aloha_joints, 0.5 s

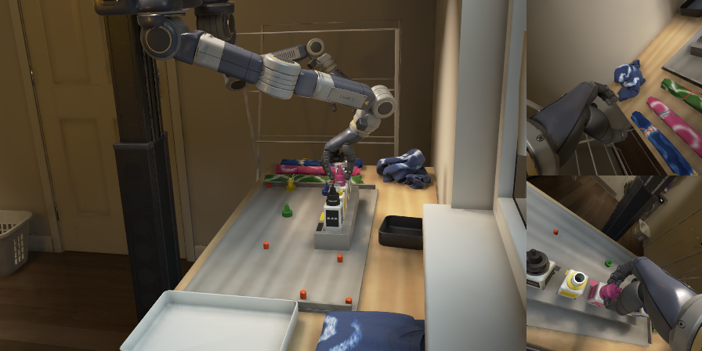R joints -2 70 -92 25 105 -101 -143, 492 -59 152, 0 0 -100, -99 17 0, 27, tips 15 23 125, 24 63 126, 7 66 125, -10 40 66, -22 39 59. L joints 88 50 -69 84 67 -70 -32, 463 459 227, 0 0 -100, -97 26 0, 60, tips 15 -9 125, 24 -84 125, 7 -84 125, -10 -40 66, -22 -39 60. Torso joints 735. Base. Camera 652 -1601 674, -22 92 -32, 97 22 -5
[1.528, 0.880, -1.202, 1.471, 1.163, -1.227, -0.561, 0.62, 0.015, -0.009, 0.125, 0.024, -0.084, 0.125, 0.007, -0.084, 0.125, -0.010, -0.040, 0.066, -0.022, -0.039, 0.060, -0.039, 1.224, -1.601, 0.438, 1.835, -1.760, -2.500, 0.28, 0.015, 0.023, 0.125, 0.024, 0.063, 0.126, 0.007, 0.066, 0.125, -0.010, 0.040, 0.066, -0.022, 0.039, 0.059, 0.735, 0.000, 0.000, 0.000]

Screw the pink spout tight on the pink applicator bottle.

[1.529, 0.880, -1.202, 1.474, 1.161, -1.228, -0.558, 0.63, 0.015, -0.009, 0.124, 0.024, -0.084, 0.125, 0.007, -0.084, 0.125, -0.010, -0.040, 0.066, -0.021, -0.039, 0.060, 0.197, 1.182, -1.564, 0.693, 1.905, -1.542, -2.030, 0.08, 0.017, 0.049, 0.117, 0.022, 0.053, 0.122, 0.006, 0.052, 0.121, -0.010, 0.040, 0.061, -0.020, 0.039, 0.056, 0.735, 0.000, 0.000, 0.000]
